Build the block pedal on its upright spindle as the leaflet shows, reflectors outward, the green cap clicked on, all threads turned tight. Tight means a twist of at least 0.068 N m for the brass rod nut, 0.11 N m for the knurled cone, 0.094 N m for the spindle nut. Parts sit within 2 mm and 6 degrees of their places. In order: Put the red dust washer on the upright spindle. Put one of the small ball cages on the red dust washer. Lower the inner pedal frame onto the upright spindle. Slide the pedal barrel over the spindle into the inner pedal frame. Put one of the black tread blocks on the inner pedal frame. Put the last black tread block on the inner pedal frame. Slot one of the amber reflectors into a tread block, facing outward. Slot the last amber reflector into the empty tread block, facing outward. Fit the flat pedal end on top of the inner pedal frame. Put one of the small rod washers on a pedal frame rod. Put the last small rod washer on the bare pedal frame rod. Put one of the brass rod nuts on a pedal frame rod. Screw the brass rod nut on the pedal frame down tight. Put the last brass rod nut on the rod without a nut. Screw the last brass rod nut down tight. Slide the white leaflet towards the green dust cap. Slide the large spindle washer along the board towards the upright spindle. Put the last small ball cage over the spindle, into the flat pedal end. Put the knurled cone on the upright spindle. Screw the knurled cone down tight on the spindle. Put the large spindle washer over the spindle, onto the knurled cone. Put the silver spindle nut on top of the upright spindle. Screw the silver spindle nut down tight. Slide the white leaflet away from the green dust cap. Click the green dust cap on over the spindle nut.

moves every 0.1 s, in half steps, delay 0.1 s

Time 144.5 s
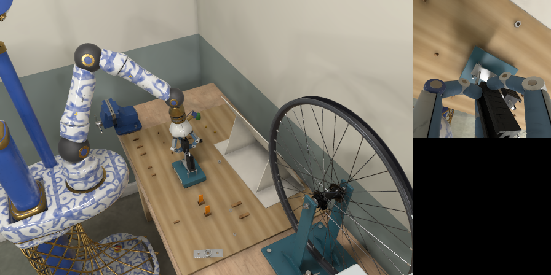C542 R464757521508600496542494409016t500491623i519506632m482507632e392649520

R500516500
R502500501500500500500
hold
hold
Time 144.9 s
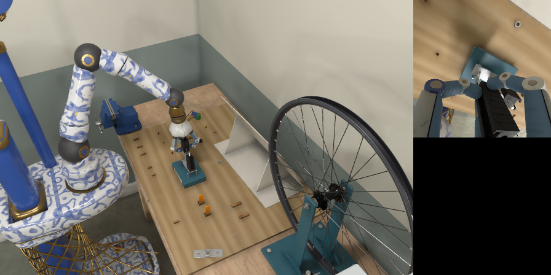C542 R464756521508600497542494409017t500490625i519506632m482507632e392649520

hold
hold
hold
hold
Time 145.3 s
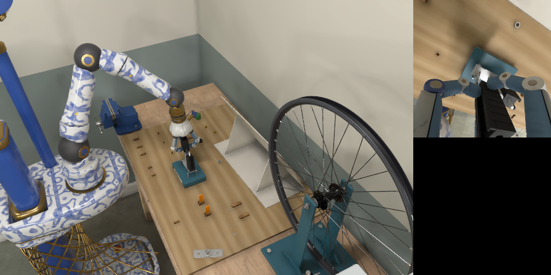C542 R464756522508600497542494409017t500490625i519506632m482507632e392649520

R498496499497500501500
R498486499
R499480502
R499478502t500499501
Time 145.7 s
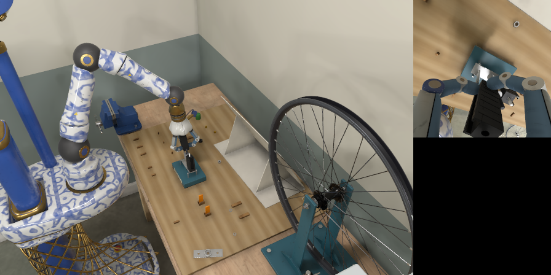C542 R464755521507600496542493409019t500486629i519506632m482507632e391649519

R500478500
R500478500
R500482500
hold
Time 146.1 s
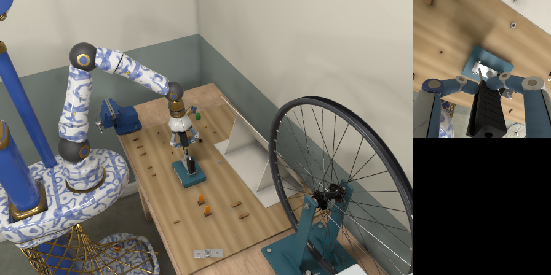C542 R464750522508600496542493409020t500486630i518506632m482507632e389647518

R500498500
hold
hold
hold
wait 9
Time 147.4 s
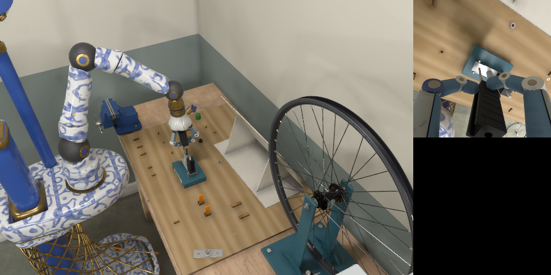C542 R464749522508600496542493409019t500486630i518505632m481507632e389647517

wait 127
R497500501506502505500
R495500502512502511500
R495502502516504513500
R495502502514504512500
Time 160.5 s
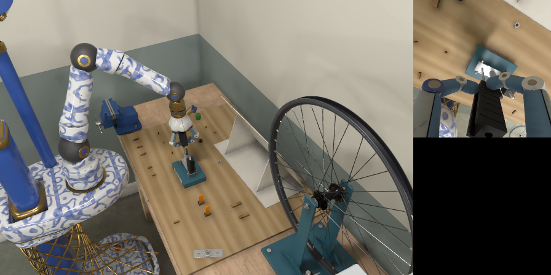C542 R463750522502600501541500409019t500486630i519505632m481507632e390647517

R496500500509502509500
hold
hold
hold
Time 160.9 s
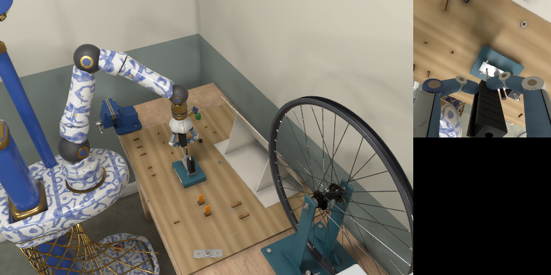C542 R462750522497600506540507408019t500486630i519505632m481507632e393648516

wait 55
R500500500
R500506500498500499500
R500510500
R499508502
R500506500
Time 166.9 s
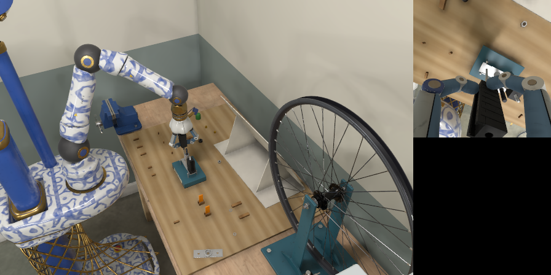C542 R462751522498600505540506408019t500486630i519505632m481507632e393648516

R500506500
R500506500
R500506500
R500504500
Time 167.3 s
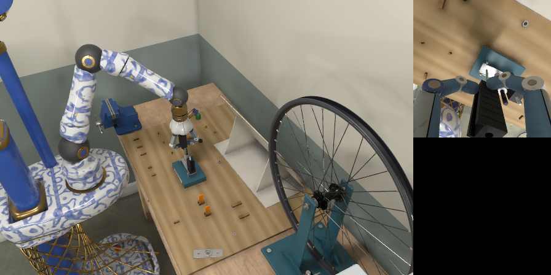C542 R462753522498600505540506408019t500486630i519505632m481507632e394649517

R500504500
R500506500
R500508500
R500508500
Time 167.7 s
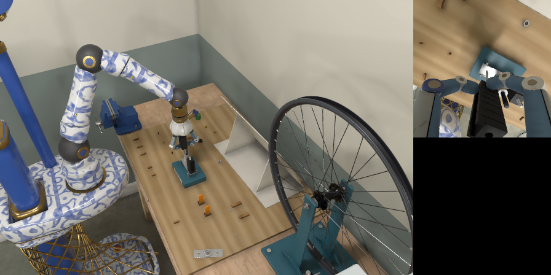C542 R462754522498600505540506408019t500486630i519505632m481507632e394649517

R499508497
R499506497
R500504500
hold
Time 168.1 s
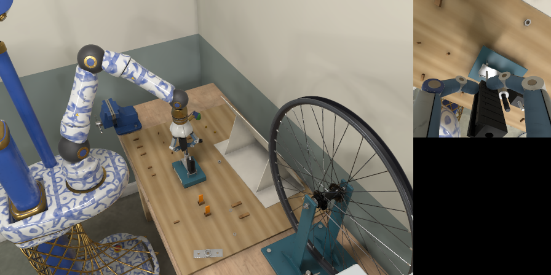C542 R462756522498600505540506408019t500486630i519505632m481507632e395649518

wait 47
R500502500
R500506500
R500510500
R500512500
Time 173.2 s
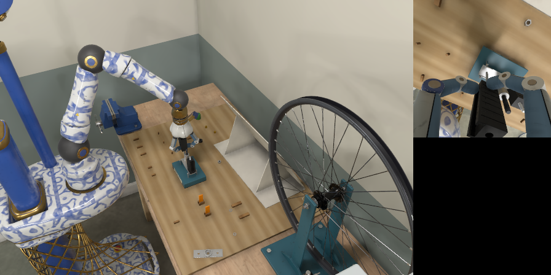C542 R462757522498600505540506408019t500486630i519505632m481507632e396650518

R500512500
R498510499
R499510497
R501510498
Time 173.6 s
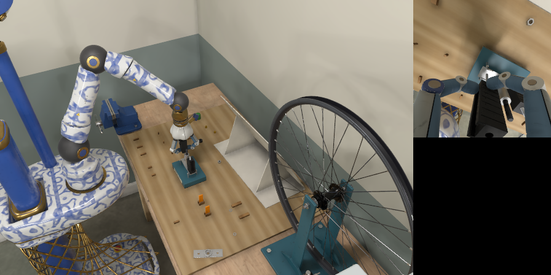C542 R462759522498600505540506408019t500486630i519505632m481507632e396650519

R502510501
R500512500
R498512499
R500512500
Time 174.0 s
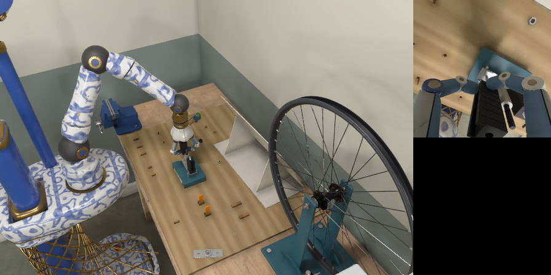C542 R462761522498600505540506408019t500486630i519505632m481507632e398651520

R500510500
R500510500
R500510500
R500512500
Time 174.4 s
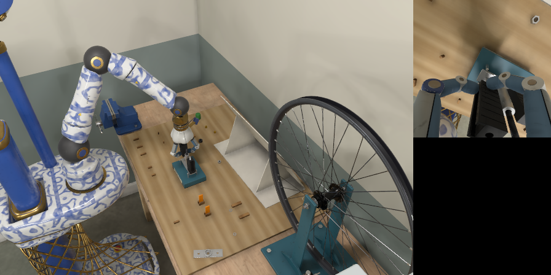C542 R462764522498600505540506408019t500486630i519505632m481507632e399652520

R500512500
R500510500
R500510500
R498512499
